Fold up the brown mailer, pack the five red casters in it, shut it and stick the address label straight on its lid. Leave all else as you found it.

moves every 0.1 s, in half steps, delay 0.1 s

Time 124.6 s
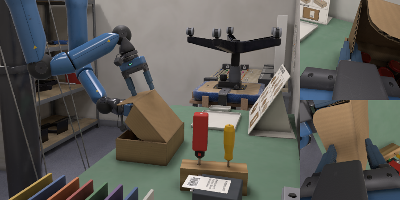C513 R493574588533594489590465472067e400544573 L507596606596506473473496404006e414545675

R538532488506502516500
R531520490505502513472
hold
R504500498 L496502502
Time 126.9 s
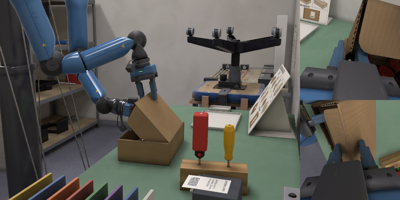C513 R498580587520598494593479471040e411542573 L506596606596506473474497404028e414545676

L450496509500496500500
L442496513499496502500
L441498514501498506500
R496506499500502497500 L451500521505498513500
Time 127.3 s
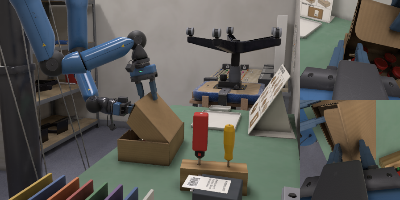C513 R498580587520598494593479471040e411542573 L492595609597508476476497403028e412544684

R489516502496502488500 L468502524508500523500
R483526503493502478500 L481506526509502529500
R478538504492500470500 L486506527510504531500
R475544504491500464500 L486502530511504533500
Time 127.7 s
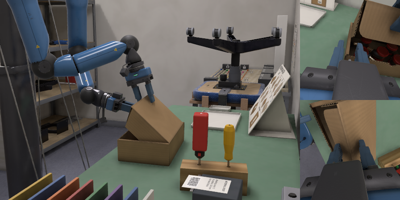C513 R495584587531595490590467471040e404543573 L487596614594526476476498403028e410542693

R477546505491502464500 L491500533511504533500
R480548503491502464500 L497498539510502531500
R483550503491502461500 L506492551510502531500
R485546504492500473530 L512488555510502531500
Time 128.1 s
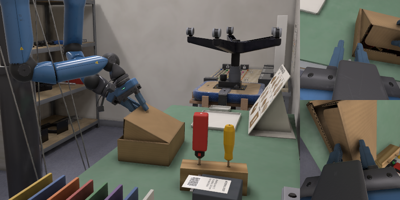C513 R490596589558579482575439475040e383545567 L486595624582553477473500404028e398538701

R486534502500496503500 L516486550507500525500
R487526501507494525500 L513488536506500516500
R487526501508496533500 L507496517503500510500
R488528504507498535500 L504500505500500503500
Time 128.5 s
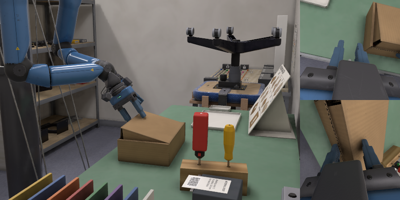C513 R487601589552584485581446476059e382545567 L489593632574564480473500404028e389537698

R489530502508498533500
R492528501508498527500
R496524502504500518500
R497518500503500510500
